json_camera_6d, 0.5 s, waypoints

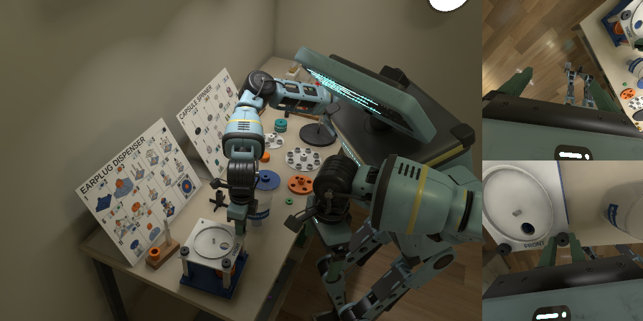R 0 195 1176, 0 78 63, 30 -60 74, 25. L 169 195 858, -1 77 64, -25 -62 75, 110. Base. Camera 1048, 1 -78 -63
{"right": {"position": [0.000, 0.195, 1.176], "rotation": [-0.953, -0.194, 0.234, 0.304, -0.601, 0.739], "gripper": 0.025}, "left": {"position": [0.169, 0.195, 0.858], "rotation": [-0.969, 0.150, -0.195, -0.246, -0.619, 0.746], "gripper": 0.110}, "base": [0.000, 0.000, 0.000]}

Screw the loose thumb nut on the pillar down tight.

{"right": {"position": [0.000, 0.195, 1.177], "rotation": [-0.290, -0.604, 0.742, 0.957, -0.182, 0.226], "gripper": 0.040}, "left": {"position": [0.169, 0.195, 0.858], "rotation": [-0.969, 0.150, -0.195, -0.246, -0.618, 0.746], "gripper": 0.110}, "base": [0.000, 0.000, 0.000]}
